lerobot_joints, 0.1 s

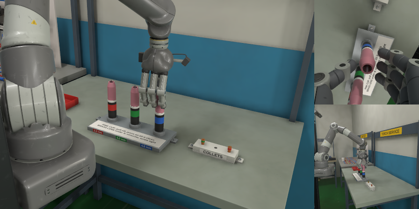R joints -62 29 -71 118 15 67 111, 507 25 152, 0 0 -100, -91 -42 0, 41, tips 0 -33 176, 30 31 178, 0 31 178, -30 31 178. Torso joints 717. Camera -243 -601 570, 70 58 -41, 65 -76 3
{"j1.pos": -62.2, "j2.pos": 28.7, "j3.pos": -71.1, "j4.pos": 117.7, "j5.pos": 14.5, "j6.pos": 66.8, "j7.pos": 111.0, "grip.pos": 27, "thumb_x.pos": 0.0, "thumb_y.pos": -33.2, "thumb_z.pos": 175.6, "index_x.pos": 30.3, "index_y.pos": 30.9, "index_z.pos": 177.9, "middle_x.pos": 0.0, "middle_y.pos": 31.4, "middle_z.pos": 178.2, "ring_x.pos": -30.3, "ring_y.pos": 30.5, "ring_z.pos": 178.1, "t1.pos": 716.7}

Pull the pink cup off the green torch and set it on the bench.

{"j1.pos": -65.0, "j2.pos": 26.5, "j3.pos": -74.1, "j4.pos": 116.1, "j5.pos": 10.4, "j6.pos": 70.3, "j7.pos": 112.3, "grip.pos": 22, "thumb_x.pos": 0.0, "thumb_y.pos": -26.9, "thumb_z.pos": 174.5, "index_x.pos": 30.3, "index_y.pos": 27.0, "index_z.pos": 177.4, "middle_x.pos": 0.0, "middle_y.pos": 27.4, "middle_z.pos": 177.7, "ring_x.pos": -30.3, "ring_y.pos": 27.6, "ring_z.pos": 177.5, "t1.pos": 716.8}
